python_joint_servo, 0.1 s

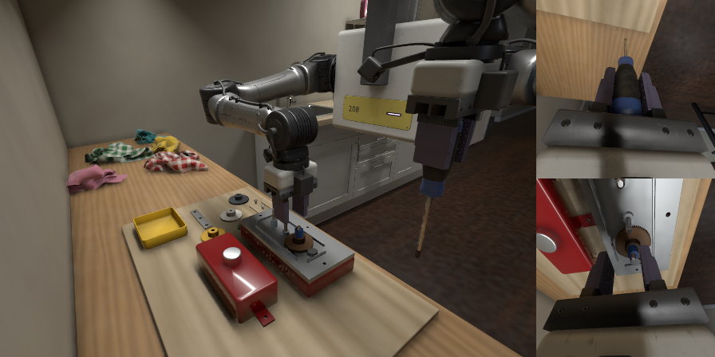R joints 82 9 -91 99 81 -89 2, 440 63 139, 0 0 -100, -100 3 -1, 37. L joints 94 65 -75 123 102 -105 149, 407 303 317, 0 0 -100, -100 3 0, 29. Torso joints 382. Base. Camera 761 436 427, -53 -75 -40, -80 59 -3
right.servo_j([1.424, 0.158, -1.596, 1.734, 1.415, -1.551, 0.039])
right.gripper.move(0.037)
left.servo_j([1.646, 1.131, -1.311, 2.154, 1.784, -1.825, 2.596])
left.gripper.move(0.029)
torso.move(0.382)
base.move(0.000, 0.000, 0.000)

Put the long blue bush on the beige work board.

right.servo_j([1.418, 0.119, -1.596, 1.722, 1.410, -1.553, 0.066])
right.gripper.move(0.038)
left.gripper.move(0.000)
